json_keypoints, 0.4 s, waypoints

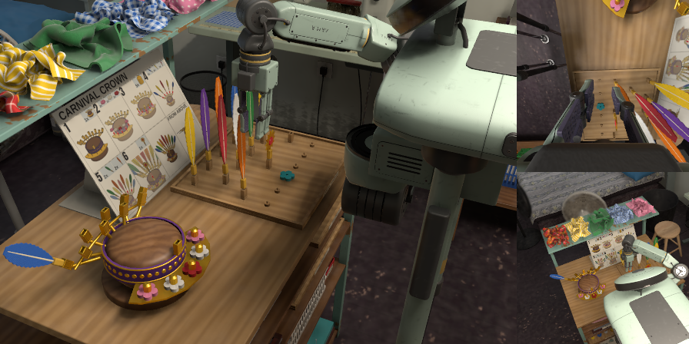R 533 -113 248, 0 6 -100, 100 -4 -1, 30. Base. Camera 54 896 874, 35 -76 -56, -91 -42 1
{"arm": {"points": [533.4, -119.8, 368.1, 508.1, -112.0, 248.4, 558.1, -113.9, 248.2]}, "base": [0.0, 0.0, 0.000]}

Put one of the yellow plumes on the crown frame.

{"arm": {"points": [566.9, -280.2, 371.3, 544.0, -258.5, 252.8, 593.9, -261.9, 253.1]}, "base": [0.0, -0.1, 0.000]}
